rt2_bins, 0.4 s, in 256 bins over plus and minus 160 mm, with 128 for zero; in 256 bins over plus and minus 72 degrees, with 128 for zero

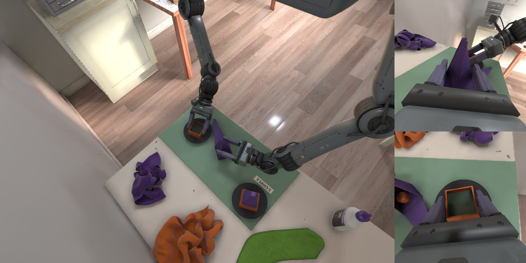R 410 -136 39, 73 24 -64, 31 -95 0, 71. L 408 31 80, 30 -95 -10, -95 -31 0, 59. Base. Camera 677 277 892, -26 -41 -87, -71 70 -11

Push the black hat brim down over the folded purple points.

0 70 114 130 127 128 168 72 128 128 128 128 128 128 98 128 128 128
